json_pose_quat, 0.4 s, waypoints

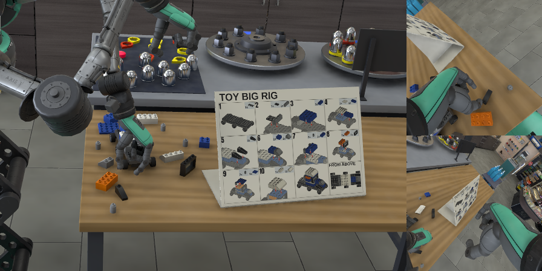R 500 -130 416, 0 0 -100, 96 29 0, 36, tips 15 12 112, 15 82 114, 6 43 74, -10 40 66, -21 39 59. L 409 -70 80, -27 -12 -95, -95 19 25, 16, tips 15 -25 124, 15 -69 125, 6 -44 74, -10 -40 66, -22 -39 60. Base. Camera 344 -1588 969, 14 88 -46, 99 -12 8
{"right": {"position": [0.500, -0.130, 0.416], "rotation": [0.001, -0.595, -0.804, -0.001], "gripper": 0.036, "thumb": [0.015, 0.012, 0.112], "index": [0.015, 0.082, 0.114], "middle": [0.006, 0.043, 0.074], "ring": [-0.010, 0.040, 0.066], "little": [-0.021, 0.039, 0.059]}, "left": {"position": [0.409, -0.070, 0.080], "rotation": [0.144, 0.635, -0.757, -0.044], "gripper": 0.016, "thumb": [0.015, -0.025, 0.124], "index": [0.015, -0.069, 0.125], "middle": [0.006, -0.044, 0.074], "ring": [-0.010, -0.040, 0.066], "little": [-0.022, -0.039, 0.060]}, "base": [0.000, 0.000, 0.000]}

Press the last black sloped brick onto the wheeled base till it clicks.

{"right": {"position": [0.500, -0.131, 0.416], "gripper": 0.037, "thumb": [0.015, 0.011, 0.112], "index": [0.015, 0.082, 0.113], "ring": [-0.010, 0.041, 0.066]}, "left": {"position": [0.396, -0.075, 0.069], "rotation": [0.041, 0.783, -0.621, -0.021], "index": [0.015, -0.069, 0.126]}}
